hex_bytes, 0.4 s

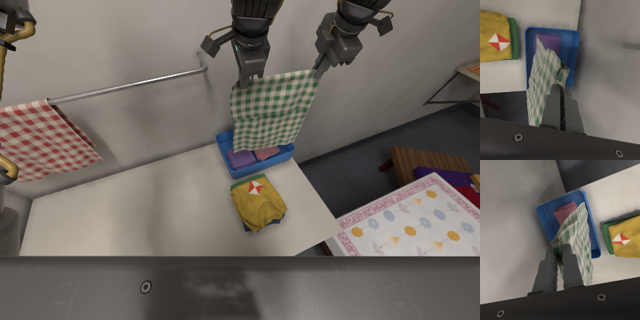R 220 276 488, -7 96 29, 24 29 -92, 9. L 8 275 434, -8 95 29, -24 -30 92, 3. Base. Head 0 56. Camera 758, 0 83 56, 100 0 0

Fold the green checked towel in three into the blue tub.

8016D39A57B37AE702F407F784F96183E84F6EEF45800800800800800
